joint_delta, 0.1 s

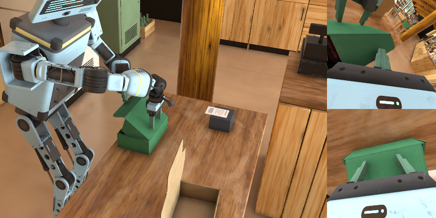R joints 110 5 -112 64 102 -71 59, 557 -18 112, 0 1 -100, -3 -100 -1, 79. L joints 31 37 -41 134 42 -41 28, 384 19 174, 46 -83 -32, -68 -55 48, 0. Torso joints 470. Base. Camera 1059 -1475 1148, -26 81 -53, 95 32 4

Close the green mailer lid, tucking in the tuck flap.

R500500496504497500512501 L518525471471526547434500 B500500500
